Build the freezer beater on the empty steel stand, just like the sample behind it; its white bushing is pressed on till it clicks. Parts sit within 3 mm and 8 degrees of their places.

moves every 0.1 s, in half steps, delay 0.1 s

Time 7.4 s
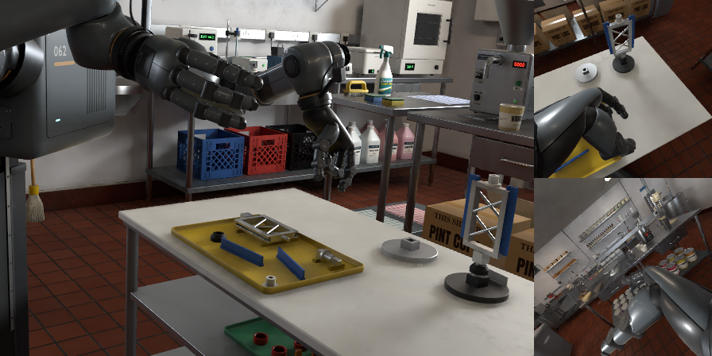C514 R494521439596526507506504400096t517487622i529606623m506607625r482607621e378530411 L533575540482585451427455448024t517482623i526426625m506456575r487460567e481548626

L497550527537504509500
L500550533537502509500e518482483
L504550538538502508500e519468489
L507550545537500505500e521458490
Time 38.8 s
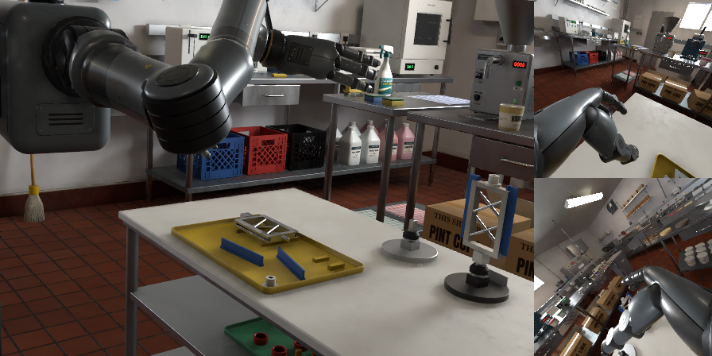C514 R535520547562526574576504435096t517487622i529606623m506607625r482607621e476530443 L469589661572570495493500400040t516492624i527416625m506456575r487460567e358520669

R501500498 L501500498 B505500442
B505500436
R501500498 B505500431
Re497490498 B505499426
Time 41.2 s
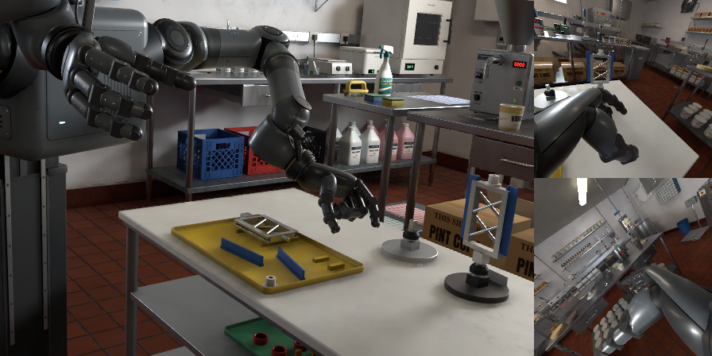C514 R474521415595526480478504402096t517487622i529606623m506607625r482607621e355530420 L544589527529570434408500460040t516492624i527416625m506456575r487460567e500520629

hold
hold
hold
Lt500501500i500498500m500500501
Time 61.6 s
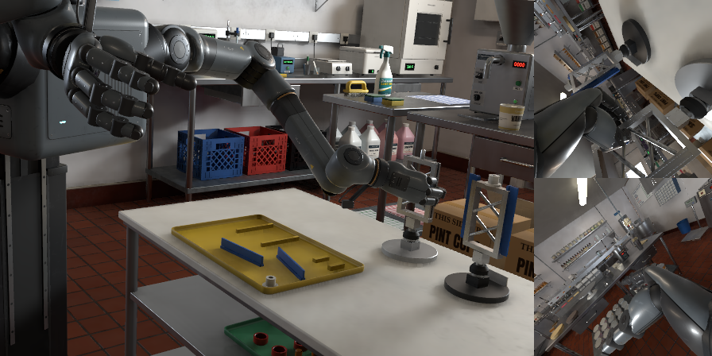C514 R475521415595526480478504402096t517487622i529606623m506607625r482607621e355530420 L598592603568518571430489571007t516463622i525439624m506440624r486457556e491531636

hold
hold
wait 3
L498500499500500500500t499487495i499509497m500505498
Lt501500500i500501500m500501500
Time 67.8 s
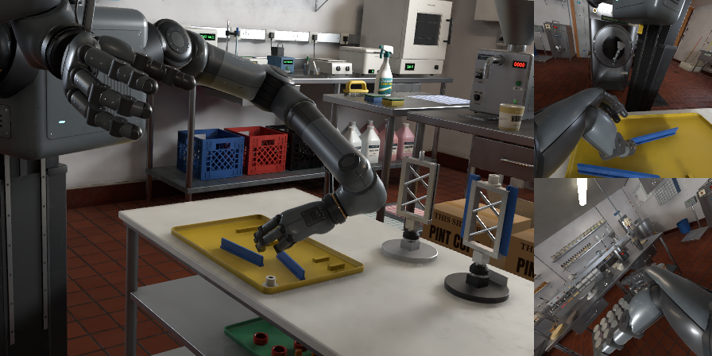C514 R474521415595526480478504402096t517487622i529606623m506607625r482607621e355530420 L510614569452572551573500568044t516483623i526423625m506423624r487460566e504542620

Lt508491501i499509500m500506502r500505499
Lm500512496
Lm500512496r500504499
Lm500512496r500503501
Lm500511495r500503502
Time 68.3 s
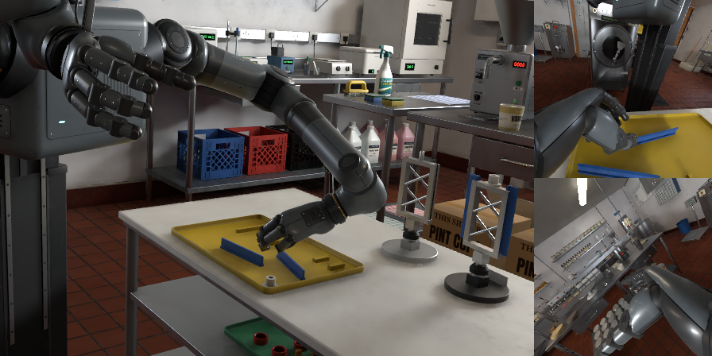C514 R474521415595526480478504402096t517487622i529606623m506607625r482607621e355530420 L510614569452572551573500568025t524475624i525431625m506435621r487465566e504542620

Lm500511494r500502502
Lm500511494
Lm500510493
Lm500510493
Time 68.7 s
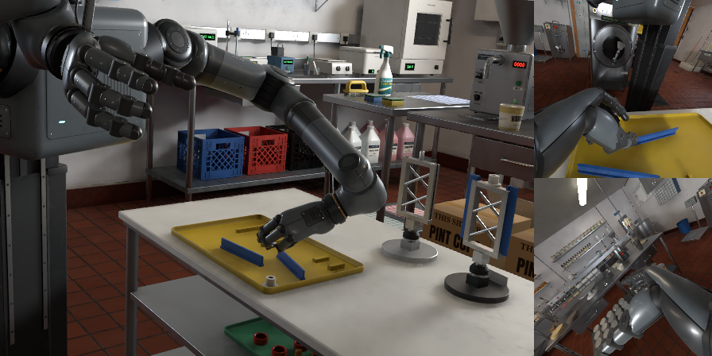C514 R474521415595526480478504402096t517487622i529606623m506607625r482607621e355530420 L510614569452572551573500568017t524474624i525432625m506451614r488467568e504542620

Lm500509492
Lm500509492
Lm500508492
L498502503m500504495
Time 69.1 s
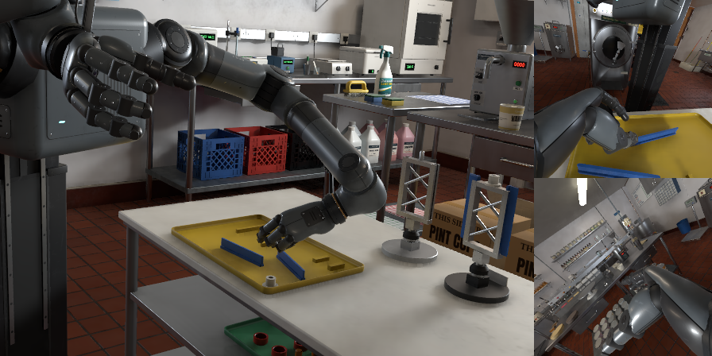C514 R474521415595526480478504402096t517487622i529606623m506607625r482607621e355530420 L510614569452572551573500568011t524474624i525432625m506462603r488467568e504542620

L490512512m500504495
L480524523501502498500m500504495
L474530529m500504495
L477534528m500503495
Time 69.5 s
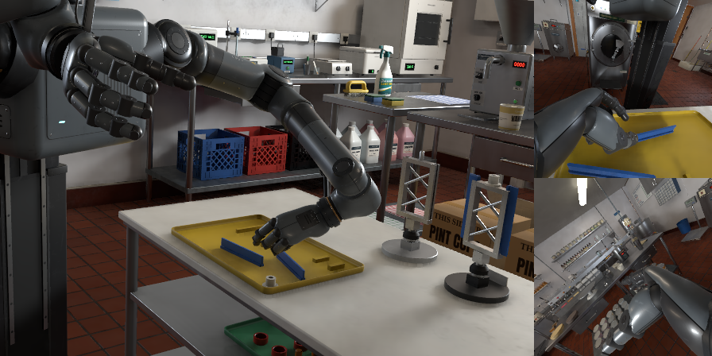C514 R474521415595526480478504402096t517487622i529606623m506607625r482607621e355530420 L506618573453572552574499568008t524474624i525432625m506467597r488467568e502542622

L486534517m500503495
L494532506m500503495
L497526501m500502496
L499520502
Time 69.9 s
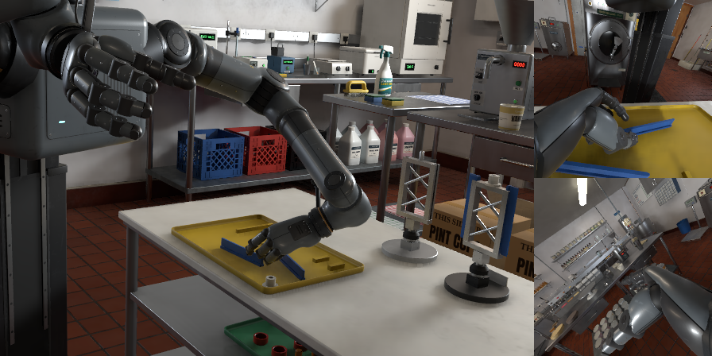C514 R474521415595526480478504402096t517487622i529606623m506607625r482607621e355530420 L504625575453572552574499568007t524474624i525432625m506471591r488467568e501545622

Lm500500498
L500502500m500500498
hold
Lm500499498
L500500500t499492500i500503500
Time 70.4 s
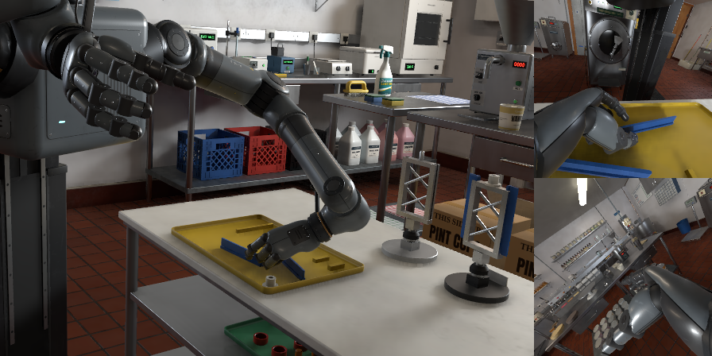C514 R474521415595526480478504402096t517487622i529606623m506607625r482607621e355530420 L504626575453572552574499568007t524474624i525432625m506470588r488467568e500546622

Li500504500m500499498
Lt499491500i500505500m500500498
Lt500491499i500505499m500500498
Li499506499m500500498
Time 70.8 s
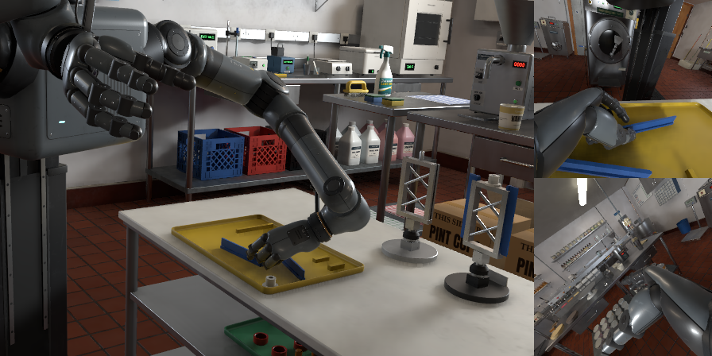C514 R474521415595526480478504402096t517487622i529606623m506607625r482607621e355530420 L504626575453572552574499568000t523466625i525436625m506470586r488467568e500546622

Li499506499m500499498
Li500505499m500499498
Li500506498m500499498
Li499507498m500499498
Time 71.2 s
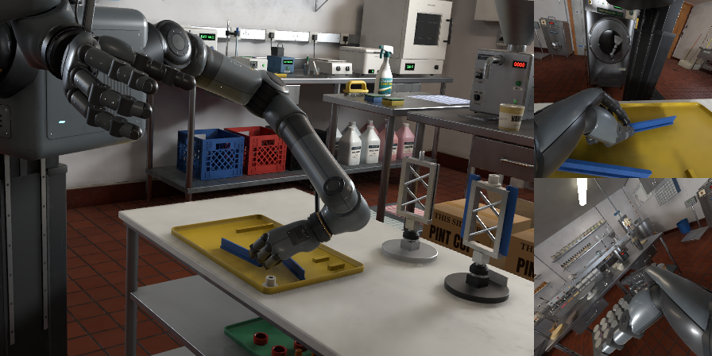C514 R474521415595526480478504402096t517487622i529606623m506607625r482607621e355530420 L504626575453572552574499568000t524461624i524443623m506469583r488467568e500546622

Lt501499499i499507497m500499498
Lt501499499i499507497m500499498
Lt502498499m500499498
Lt502495499i499506498m500499498
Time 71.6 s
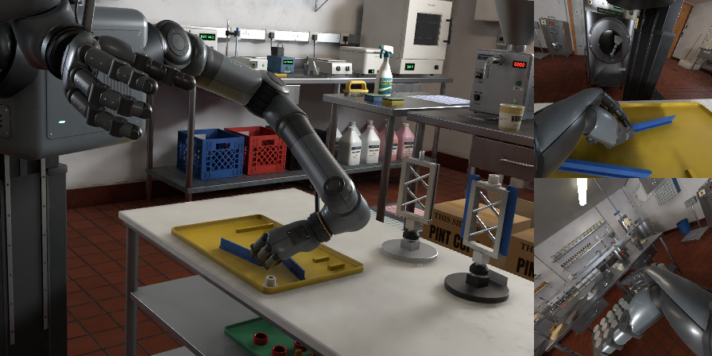C514 R474521415595526480478504402096t517487622i529606623m506607625r482607621e355530420 L504626575453572552574499568000t524463624i524446622m506468580r488467568e500546622

L500496500t502492498m500499498e504490500
L500474500
L504450500501498498500
L514440504507490493500
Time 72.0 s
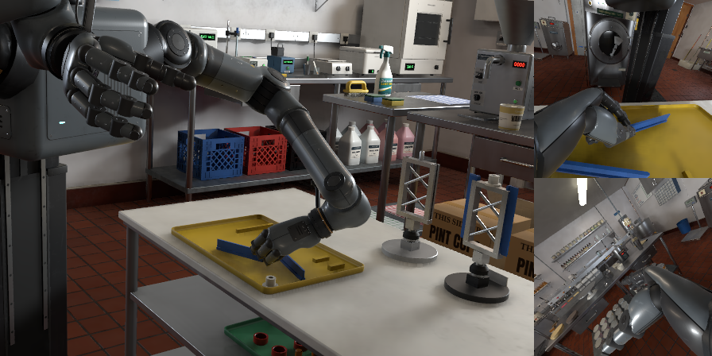C514 R474521415595526480478504402096t517487622i529606623m506607625r482607621e355530420 L505621575454572552573498568000t525462624i524446623m506467578r488467568e501541623

L524440506512482489500
L535450508515478484500
L540460509516476482500
L540466512518474483500
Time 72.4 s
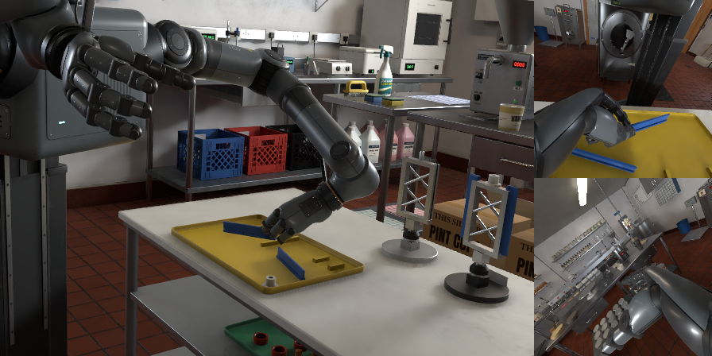C514 R474521415595526480478504402096t517487622i529606623m506607625r482607621e355530420 L511610577454572552561483577000t525462624i524446623m506467578r488467568e500531628

L540466512518472483500
L540466512517474480500
L538466511517474480500
L538466511517474480500
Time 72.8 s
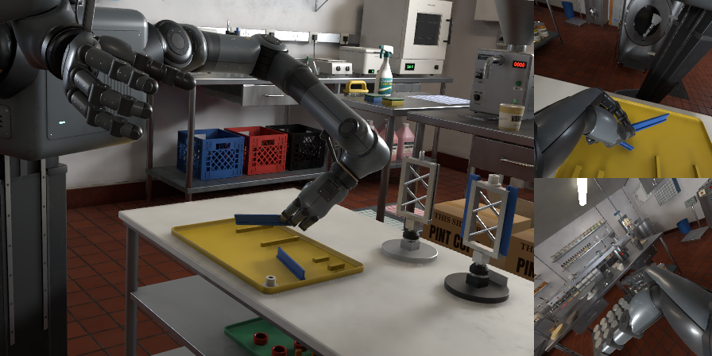C514 R474521415595526480478504402096t517487622i529606623m506607625r482607621e355530420 L520603579454572552541465584000t525462624i524446623m506467578r488467568e499523630

L541464510517474480500
L541464510517474480500
L538466511519474481500
L538466511518474483500
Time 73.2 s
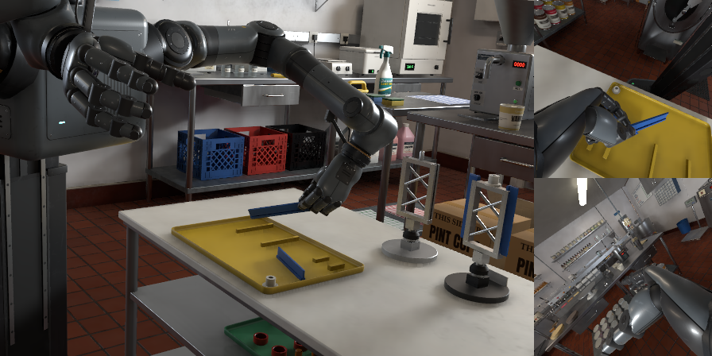C514 R474521415595526480478504402096t517487622i529606623m506607625r482607621e355530420 L529595582454571553518449584000t525462624i524446623m506467578r488467568e497516631

L538466511516474482500
L540466512517474480500
L540466512517474480500
L540464509517474480500
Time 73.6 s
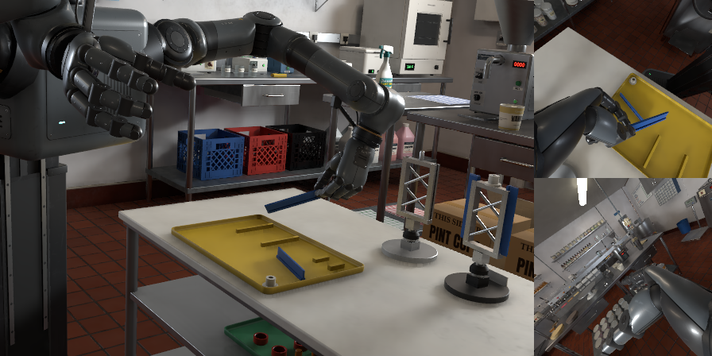C514 R474521415595526480478504402096t517487622i529606623m506607625r482607621e355530420 L537588584453571552493438578000t525462624i524446623m506467578r488467568e496512632

L538464511519474481500
L538466511519474481500
L540466512517476480500
L540466512517476480500
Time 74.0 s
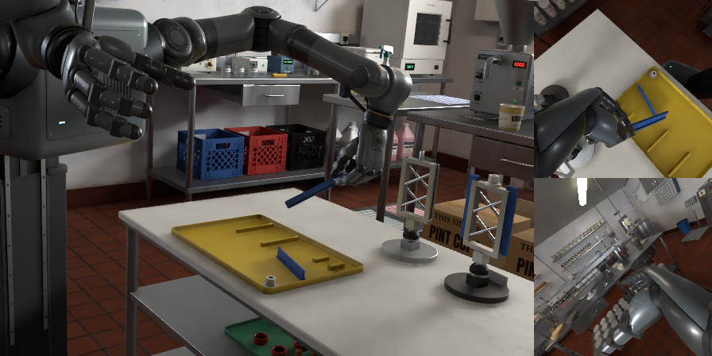C514 R474521415595526480478504402096t517487622i529606623m506607625r482607621e355530420 L546580586453571553470431566000t525462624i524446623m506467578r488467568e495509632

L538466511517474480500
L540466509519474481500
L541466510519474481500
L540466509517474480500
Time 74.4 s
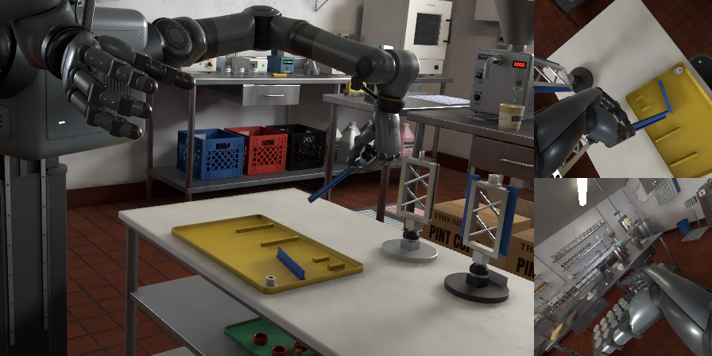C514 R474521415595526480478504402096t517487622i529606623m506607625r482607621e355530420 L555573588453571553448429548000t525462624i524446623m506467578r488467568e497510630

L538466511517474480500
L538464511519474481500
L538466511519476481500
L540466512519476481500
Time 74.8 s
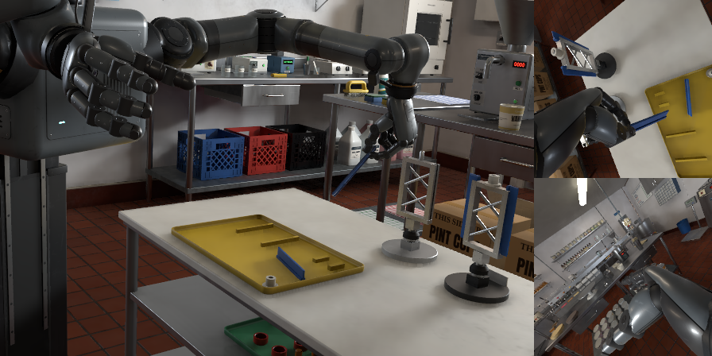C514 R474521415595526480478504402096t517487622i529606623m506607625r482607621e355530420 L563565590453571553430433527000t525462624i524446623m506467578r488467568e499511628

L538466511517474480500
L540466509517474480500
L538466511519474481500
L538466511519474481500
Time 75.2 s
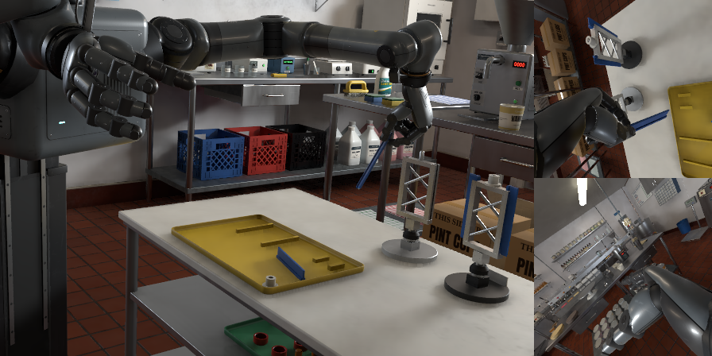C514 R474521415595526480478504402096t517487622i529606623m506607625r482607621e355530420 L572558593452570553418442503000t525462624i524446623m506467578r488467568e504514624

L541466510519476481500
L540466512519476481500
L538466511517474480500
L538466511517474480500
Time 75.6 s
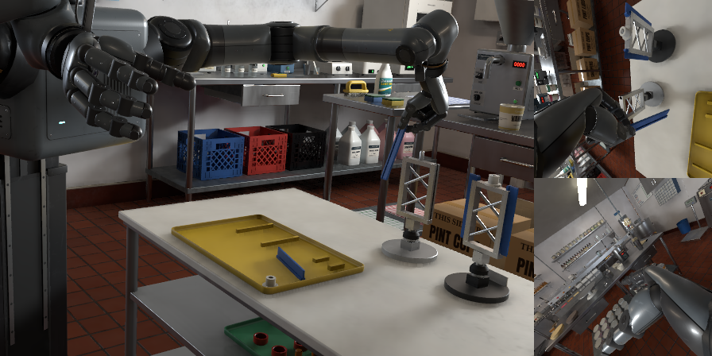C514 R474521415595526480478504402096t517487622i529606623m506607625r482607621e355530420 L579551595452570552413454483000t525462624i524446623m506467578r488467568e508516619

L538466511519474481500
L538468511519474481500
L541468510519476481500e521492456
L541466510519476481500e523484450
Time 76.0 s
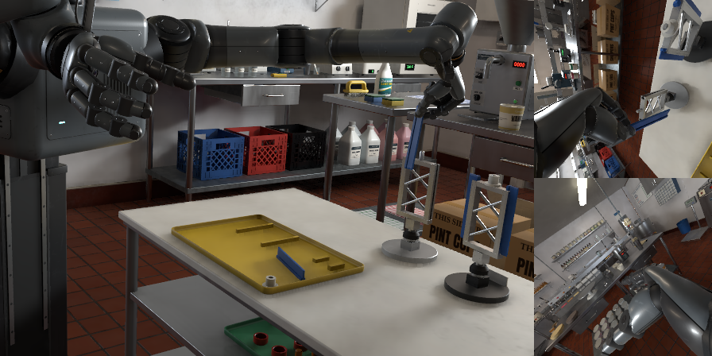C514 R474521415595526480478504402096t517487622i529606623m506607625r482607621e355530420 L589543597451570552414472458000t525462624i524446623m506467578r488467568e515516607

L538464511519474481500e520488446
L538466511517474480500
L538468511517476480500
L537478509518478483500
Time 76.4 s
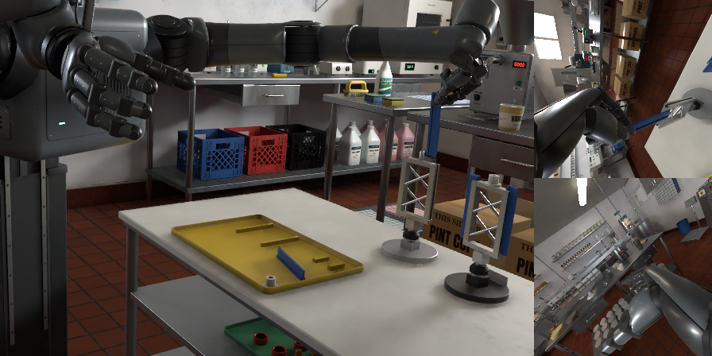C514 R474521415595526480478504402096t517487622i529606623m506607625r482607621e355530420 L596536599451571551421488441000t525462624i524446623m506467578r488467568e518515598

L531492508517482485500
L518510505509490489500
L506522502
L501518503
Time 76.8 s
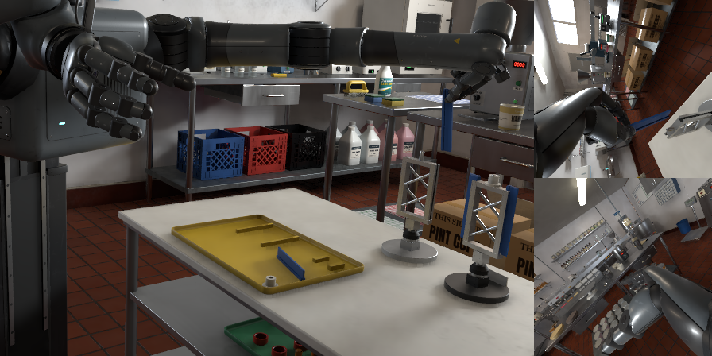C514 R474521415595526480478504402096t517487622i529606623m506607625r482607621e355530420 L602536600451571552427500431000t525462624i524446623m506467578r488467568e521515584

L499508502
hold
hold
hold
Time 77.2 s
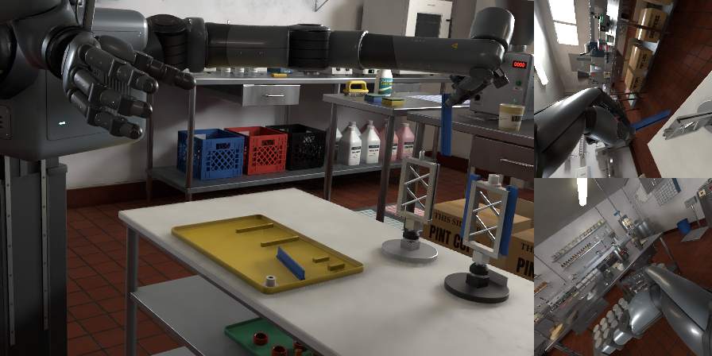C514 R474521415595526480478504402096t517487622i529606623m506607625r482607621e355530420 L602537600452571552427500431000t525462624i524446623m506467578r488467568e521516585

hold
hold
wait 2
L500502500500502504500
L501506503496504509500
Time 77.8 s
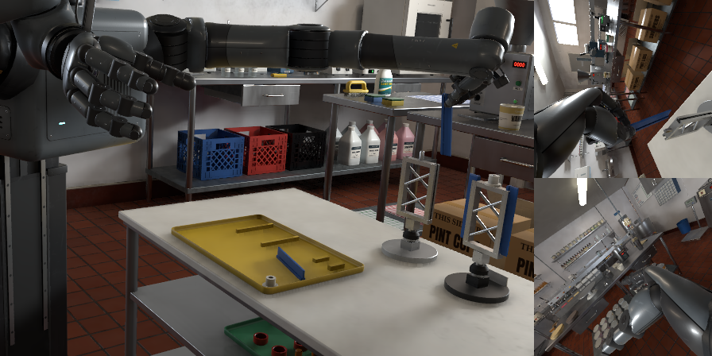C514 R474521415595526480478504402096t517487622i529606623m506607625r482607621e355530420 L602538600451570552427499432000t525462624i524446623m506467578r488467568e521516584

L502508501493504510500
L502510501493504510500
L501510503493504510500
L501508503495504508500
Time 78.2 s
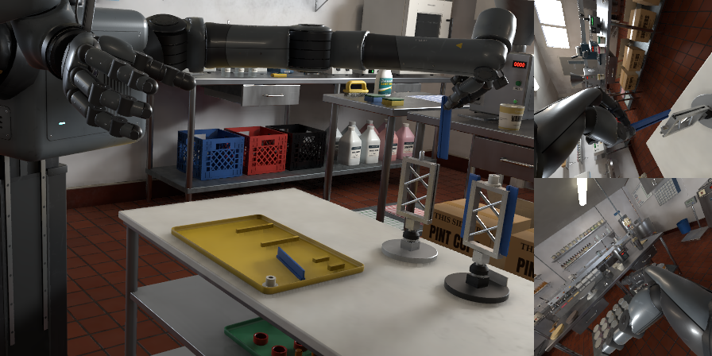C514 R474521415595526480478504402096t517487622i529606623m506607625r482607621e355530420 L602540601447568550425490434000t525462624i524446623m506467578r488467568e522516581

L502506501495504508500
L500504500496504507500
hold
hold
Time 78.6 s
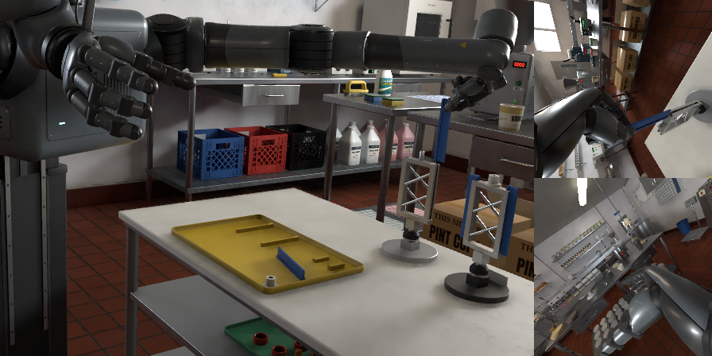C514 R474521415595526480478504402096t517487622i529606623m506607625r482607621e355530420 L602541601445567550424485437000t525462624i524446623m506467578r488467568e522516578

hold
hold
L500500500
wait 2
L502508501497498501500
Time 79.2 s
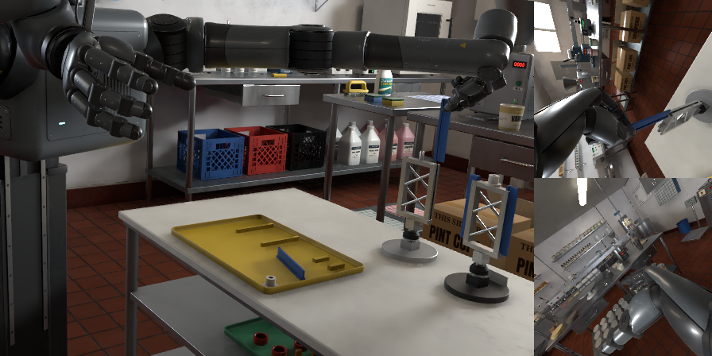C514 R474521415595526480478504402096t517487622i529606623m506607625r482607621e355530420 L602541601445567550424485436000t525462624i524446623m506467578r488467568e522516578

L502514501496498502500
L501514498
L501510498
L500510500
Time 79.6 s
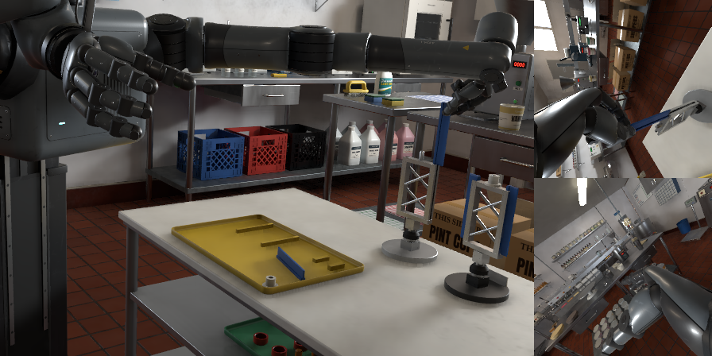C514 R474521415595526480478504402096t517487622i529606623m506607625r482607621e355530420 L602543601444567548425483436000t525462624i524446623m506467578r488467568e522517574

L499510502
hold
hold
hold
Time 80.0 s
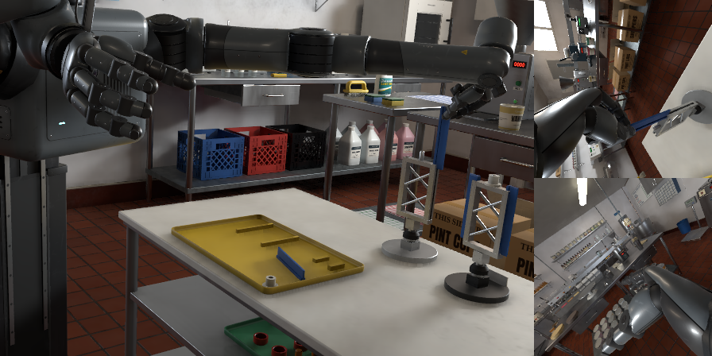C514 R474521415595526480478504402096t517487622i529606623m506607625r482607621e355530420 L602545601444568548425483436000t525462624i524446623m506467578r488467568e522518576

hold
hold
L500518500
L500538500
L500548500
